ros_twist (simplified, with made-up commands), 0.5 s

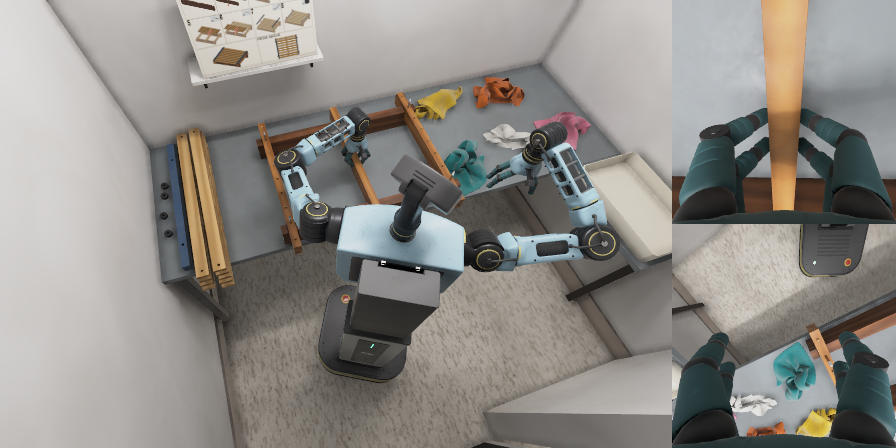R 363 -350 315, 0 0 -100, 0 100 0, 112, tips 19 -66 131, 19 66 131, -19 66 131, -19 -66 131. L 533 175 102, -1 -2 -100, -47 88 -1, 23, tips 19 20 130, 19 -20 130, -19 -20 131, -19 20 130. Base. Camera -385 110 1245, 47 7 -88, 18 -98 2

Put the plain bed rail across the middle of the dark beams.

right_twist: {linear: {x: 0.000, y: 0.000, z: 0.000}, angular: {x: 0.00, y: 0.00, z: 0.00}}
right_gripper: {position: 0.112}
right_thumb: {thumb_x: 0.000, thumb_y: 0.000, thumb_z: 0.000}
right_index: {index_x: 0.000, index_y: 0.000, index_z: 0.000}
right_middle: {middle_x: 0.000, middle_y: 0.000, middle_z: 0.000}
right_ring: {ring_x: 0.000, ring_y: 0.000, ring_z: 0.000}
left_twist: {linear: {x: -0.002, y: 0.001, z: -0.017}, angular: {x: 0.00, y: -0.05, z: 0.00}}
left_gripper: {position: 0.011}
left_thumb: {thumb_x: 0.000, thumb_y: 0.047, thumb_z: 0.019}
left_index: {index_x: 0.000, index_y: -0.076, index_z: 0.044}
left_middle: {middle_x: 0.000, middle_y: -0.076, middle_z: 0.044}
left_ring: {ring_x: 0.000, ring_y: 0.073, ring_z: 0.038}
cmd_vel: {linear: {x: 0.000, y: 0.000}, angular: {z: 0.000}}
